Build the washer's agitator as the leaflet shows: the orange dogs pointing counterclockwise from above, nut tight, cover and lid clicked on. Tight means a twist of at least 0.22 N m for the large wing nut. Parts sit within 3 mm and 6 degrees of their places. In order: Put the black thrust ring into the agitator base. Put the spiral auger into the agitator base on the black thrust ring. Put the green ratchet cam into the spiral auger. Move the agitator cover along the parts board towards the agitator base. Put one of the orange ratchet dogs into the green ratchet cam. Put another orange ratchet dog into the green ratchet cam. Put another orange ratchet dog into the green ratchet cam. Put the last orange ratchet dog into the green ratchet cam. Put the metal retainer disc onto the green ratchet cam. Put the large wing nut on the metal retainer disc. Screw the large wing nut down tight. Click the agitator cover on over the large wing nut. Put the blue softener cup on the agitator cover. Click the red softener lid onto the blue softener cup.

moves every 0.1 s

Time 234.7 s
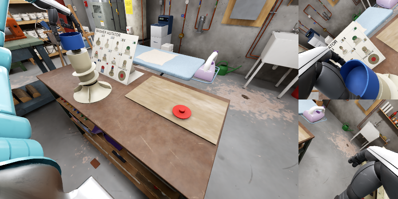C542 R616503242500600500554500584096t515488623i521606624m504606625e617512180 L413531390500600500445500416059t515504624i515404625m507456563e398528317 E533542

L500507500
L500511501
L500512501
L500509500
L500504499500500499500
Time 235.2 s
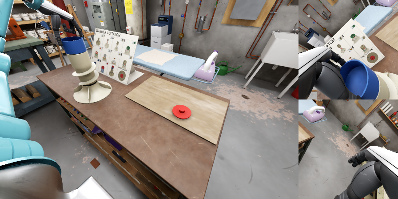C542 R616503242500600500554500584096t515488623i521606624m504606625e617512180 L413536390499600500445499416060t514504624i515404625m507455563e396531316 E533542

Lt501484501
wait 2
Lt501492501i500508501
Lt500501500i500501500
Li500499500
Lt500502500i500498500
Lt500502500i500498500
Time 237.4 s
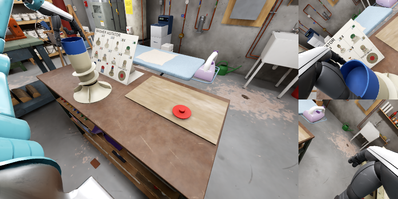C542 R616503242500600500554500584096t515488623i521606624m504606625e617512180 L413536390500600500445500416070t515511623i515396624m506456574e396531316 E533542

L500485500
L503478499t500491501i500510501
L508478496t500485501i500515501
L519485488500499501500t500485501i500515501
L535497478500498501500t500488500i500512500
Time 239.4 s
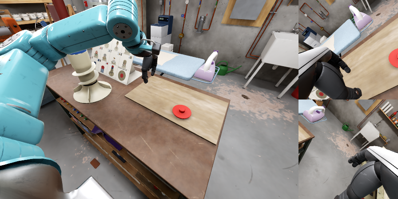C542 R616502242500600500554500584096t515488623i521606624m504606625e617511180 L503560350499600500457500410027t515482624i515423625m506456574e421530331 E533542

L553534493500498500500
L552536494500498500500
L552537494
L548538494500499499500e548514504
L543539495501498499500e543515501
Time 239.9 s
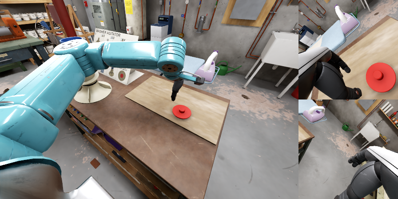C542 R616503242500600500554500584096t515488623i521606624m504606625e617512180 L528577347499600499459499409027t515482624i515423625m506456574e448536337 E533542

L532537497e532516499
L518530499
L506519500
L501509501
hold
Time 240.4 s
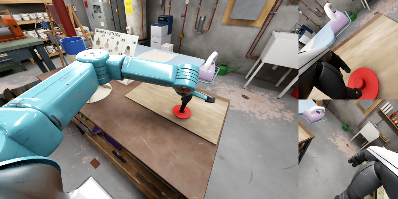C542 R616502242500600500554500584096t515488623i521606624m504606625e617511180 L540593346500600500460500408027t515482624i515423625m506456574e457542337 E533542

L500500500
hold
hold
L500507500499499500500
L499514500
L499517500
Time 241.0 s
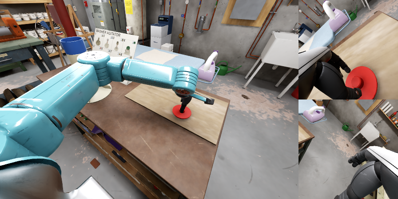C542 R616502242500600500554500584096t515488623i521606624m504606625e617511180 L539595346500600499461499408027t515482624i515423625m506456574e457543337 E533542

L500514500
L500508500
L500503500
hold
Lt500497500i500502500
Lt500495500i500505500
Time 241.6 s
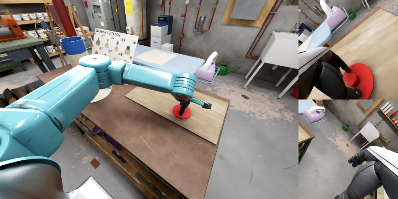C542 R616502242500600500554500584096t515488623i521606624m504606625e617511180 L539599346500600500461500408027t515482624i515424625m506456574e457546337 E533542

hold
Lt500496500i500505500
Lt500496500i500505500
hold
Lt500497500i500505500
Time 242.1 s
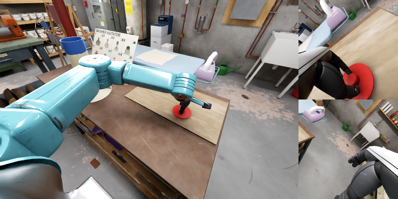C542 R616502242500600500554500584096t515488623i521606624m504606625e617511180 L539599346500600500461500408017t516476624i515431625m506456574e457546337 E533542

Lt500496500i500505500
Li500505500
Lt500501500i500501500
Lt500496499i500505499m500500499
Lt500491498i501510497m500500497
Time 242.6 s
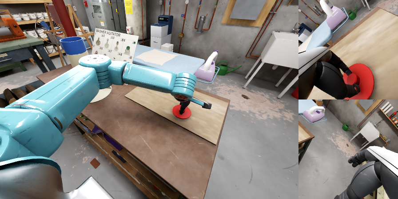C542 R616502242500600500554500584096t515488623i521606624m504606625e617511180 L539599346500600500461500408014t515474624i515434626m506456574e457546337 E533542

Lt501487497i502513496
Lm500500497
L500499500t501486497i502512497m500500497
L500493500m500500497
L500487500m500500497
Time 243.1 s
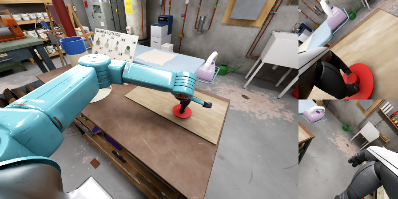C542 R616502242500600500554500584096t515488623i521606624m504606625e617511180 L539598346500600499461499408012t516473624i516435625m506456569e457545337 E533542

L500485500m500500497
L500487500
L500492500t501488497m500500497
hold
Lm500500497
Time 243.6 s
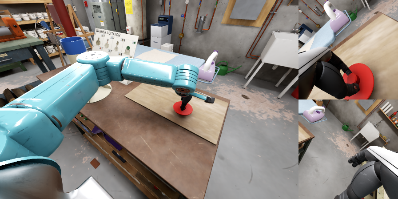C542 R616502242500600500554500584096t515488623i521606624m504606625e617511180 L539593346500600500461500408012t516472624i516435626m507456565e457543337 E533542

hold
L500498500
L498489502m500499499e498491500
L494478505e493485501
L485468513e484482501
L475462521
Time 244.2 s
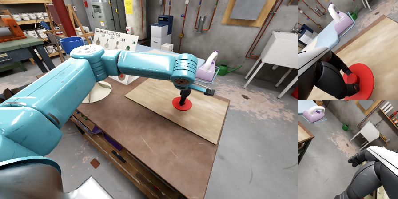C542 R616502242500600500554500584096t515488623i521606624m504606625e616511180 L536585348500600500461500408012t516472624i516435626m507455563e454538337 E533542

L468459527
L464461529
L463463531
L462464533
L461464533e471489494
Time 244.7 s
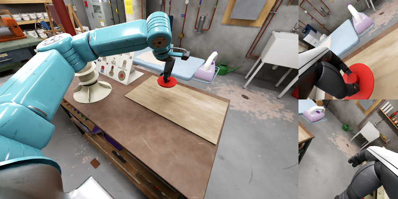C542 R616503242500600500554500584096t515488623i521606624m504606625e617512180 L518564364500600499461500408012t516472624i516435626m507455563e436531336 E533542

L460464532e474489493
L459465531e475490492
L458466529e478491492
L455467527e479492492
L453468525
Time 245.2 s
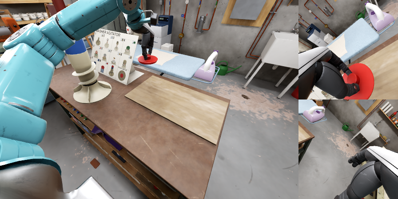C542 R616502242500600500554500584096t515488623i521606624m504606625e617511180 L498547378500600499461500408012t516472624i516435626m507455563e423526331 E533542

L451470522
L449472519
L446474516
L445476512501500500500
L443479509
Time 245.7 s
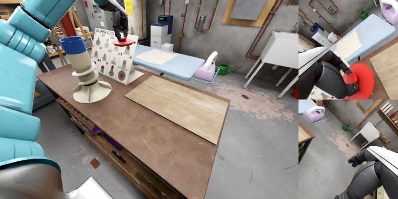C542 R616502242500600500554500584096t515488623i521606624m504606625e617511180 L467531389501600500461500408012t516472624i516435626m507455563e413524327 E533542

L441481506
L441483503e482496488
L440485500
L440487499
L440490499
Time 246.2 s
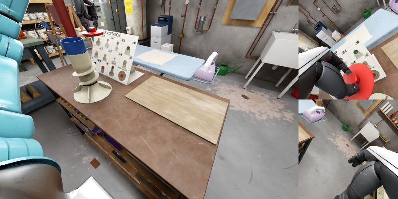C542 R616503242500600500554500584096t515488623i521606624m504606625e617512180 L435523391501600500461500408012t516472624i516435626m507455563e405523321 E533542

L444496499
L450502499
L465509500
L482514500
L494511500
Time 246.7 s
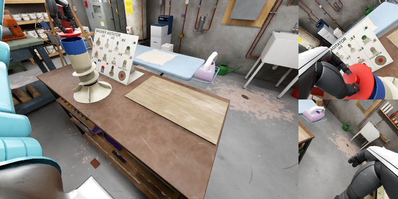C542 R616503242500600500554500584096t515488623i521606624m504606625e617512180 L413525390501600500461500408012t516472624i516435626m507455563e399525317 E533542

hold
hold
hold
L500500500
hold
L500504500
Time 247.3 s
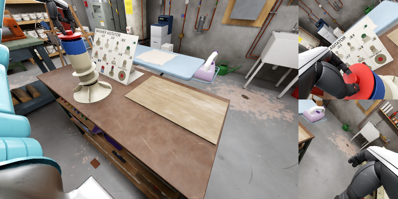C542 R616503242500600500554500584096t515488623i521606624m504606625e617512180 L413526390500600500461500408012t516472624i516435626m507455563e399526317 E533542

L500507500
L499509500
L499508500
L500507500
L500507500
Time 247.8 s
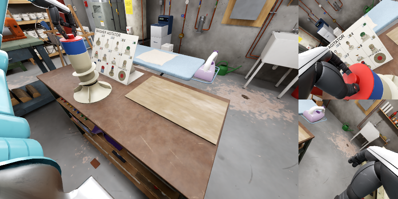C542 R616503242500600500554500584096t515488623i521606624m504606625e617512180 L413530390500600501461501408012t515472624i516435625m507455563e397529316 E533542

L500509500
L499512500
L499512501
L499511501
L499506501
